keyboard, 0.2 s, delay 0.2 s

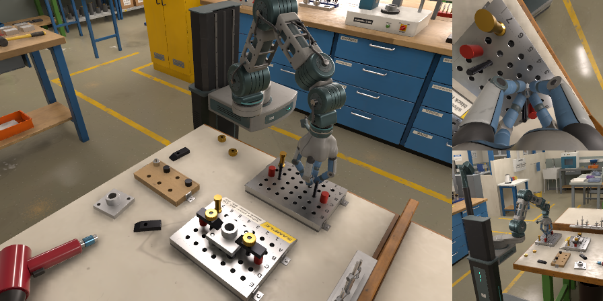R 258 639 724, 1 100 -2, 85 -2 -53, 16, tips 0 -18 157, 17 0 157, 0 16 157, -17 0 156. Base. Camera 703, 0 60 80, 100 0 0

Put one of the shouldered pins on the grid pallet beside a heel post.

> f4 x15
